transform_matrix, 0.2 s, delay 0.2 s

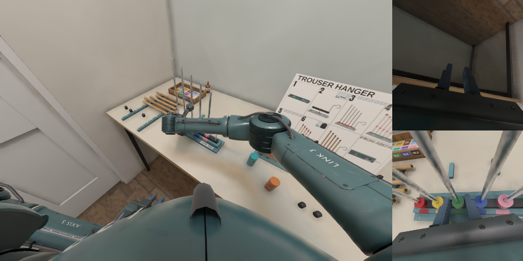R 584 48 835, 69 -30 -66, -40 -92 0, 32. L 270 166 722, 71 -19 -67, 25 97 -2, 25. Base. Head 3 46. Camera 109 4 1288, 70 3 -72, 5 -100 0
right matrix: 0.611 -0.397 0.685 0.584 -0.262 -0.918 -0.297 0.048 0.747 0.002 -0.665 0.835; gripper: 0.032
left matrix: -0.656 0.246 0.713 0.270 0.155 0.969 -0.192 0.166 -0.738 -0.015 -0.674 0.722; gripper: 0.025
base: 0.000 0.000 0.000
head: 0.049 0.798

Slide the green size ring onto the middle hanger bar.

right matrix: 0.619 -0.393 0.681 0.562 -0.260 -0.920 -0.294 0.054 0.742 0.005 -0.671 0.849; gripper: 0.035
left matrix: -0.707 -0.001 0.708 0.331 -0.039 0.999 -0.037 0.166 -0.707 -0.053 -0.706 0.785; gripper: 0.020
head: 0.052 0.796
